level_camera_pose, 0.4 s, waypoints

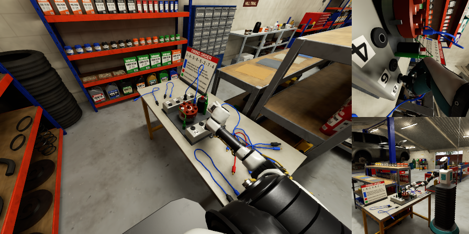R 285 541 616, 62 67 42, -52 -6 85, 6, tips 11 33 123, 15 63 125, 7 45 63, -10 43 56, -22 42 51. Base. Head -30 42. Camera 651, 1 69 73, 100 -1 0
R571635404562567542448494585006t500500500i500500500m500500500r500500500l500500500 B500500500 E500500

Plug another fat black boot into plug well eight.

R572640403554568549436495577000t510541478i509458475l501499500
